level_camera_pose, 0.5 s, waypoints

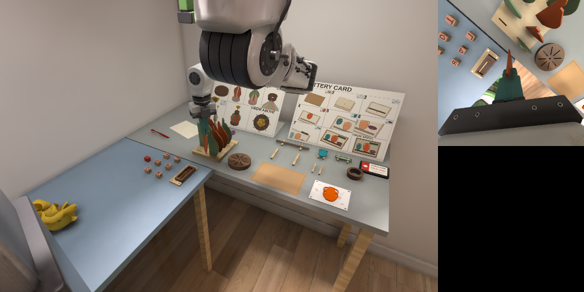R -77 470 829, 0 100 1, 93 0 36, 2. Base. Camera 1452, -2 55 83, 100 4 0
R481618457500600501593500536002 B500500500

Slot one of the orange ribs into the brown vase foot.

R507620449500600500588500453000
